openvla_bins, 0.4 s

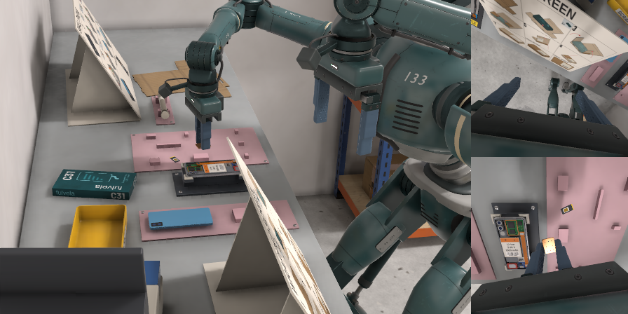R -75 -37 1605, -2 88 48, -40 -45 80, 22. L 162 -42 1063, -2 88 47, -43 -43 79, 110. Base. Camera 1570, 2 -88 -47

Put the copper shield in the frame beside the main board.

117 152 83 127 162 148 45 128 128 128 128 128 128 255 128 128 128
